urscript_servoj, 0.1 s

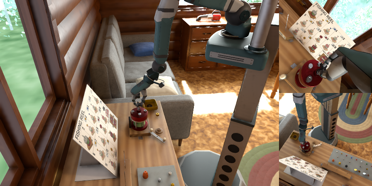R joints -42 64 113 -34 0, 417 340 177, 0 0 -100, 75 67 0, 7, tips 16 30 124, 17 61 126, 7 45 63. Torso joints 939. Base. Camera -72 1126 839, 44 -72 -54, -86 -51 -1
servoj([-0.7301, 1.1183, 1.9690, -0.5941, 0.0009])
rq_move(235)
set_thumb([0.016, 0.030, 0.124])
set_index([0.017, 0.061, 0.126])
set_middle([0.007, 0.045, 0.063])
set_torso([0.939])
set_base([0.000, 0.000, 0.0000])

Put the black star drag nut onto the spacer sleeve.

servoj([-0.7305, 1.1370, 1.9556, -0.5998, 0.0012])
rq_move(255)
set_thumb([0.017, 0.046, 0.119])
set_index([0.018, 0.045, 0.121])
set_middle([0.007, 0.044, 0.063])
set_base([0.000, 0.000, -0.0002])
